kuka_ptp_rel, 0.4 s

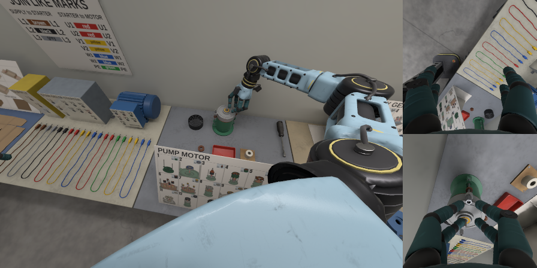R joints 63 70 -74 83 -84 76 15, 482 -394 168, 2 24 -97, -100 9 0, 17, tips 19 -17 131, 19 17 131, -19 17 131, -19 -17 131. L joints 136 83 -123 113 -80 100 29, 398 383 354, 0 0 -100, 100 0 0, 112, tips 19 66 131, 19 -66 131, -19 -66 131, -19 66 131. Torso joints 849. Base. Head -26 57. Camera 116 -30 685, 49 -23 -84, -43 -90 0

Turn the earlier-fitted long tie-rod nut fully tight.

R: PTP_REL {A1 0.28, A2 -2.94, A3 0.08, A4 -3.73, A5 -0.94, A6 5.07, A7 -19.99}
R: GRIP(17.3)
L: PTP_REL {A1 0.08, A2 0.16, A3 0.04, A4 0.17, A5 -0.03, A6 0.11, A7 0.06}
